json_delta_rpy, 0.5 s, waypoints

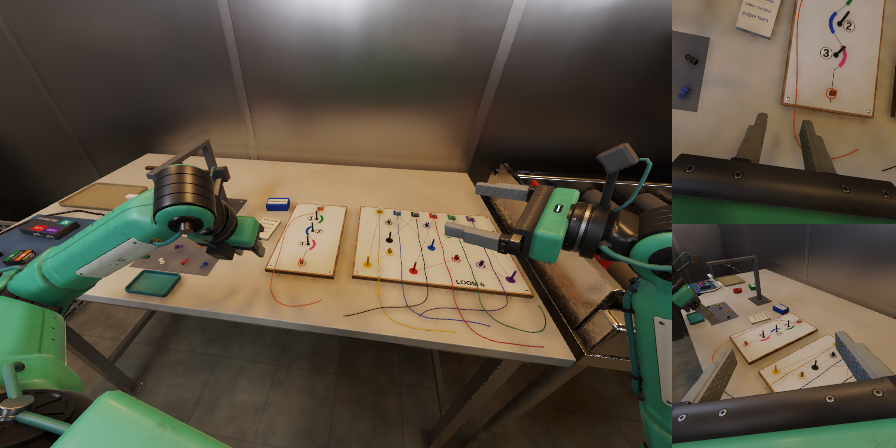R 527 -62 245, 41 89 -22, 91 -38 16, 110. L 442 327 107, 47 5 -88, 17 -98 4, 37. Camera 135 30 473, 75 26 -61, 33 -94 0

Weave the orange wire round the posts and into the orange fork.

{"right": {"position": {"x": 0.5, "y": -0.4, "z": -0.4}, "rotation": {"roll": 0.1, "pitch": 0.0, "yaw": 0.0}}, "left": {"position": {"x": -4.4, "y": -28.6, "z": -29.1}, "rotation": {"roll": 0.7, "pitch": 8.2, "yaw": 4.4}, "grip": 0.25}}
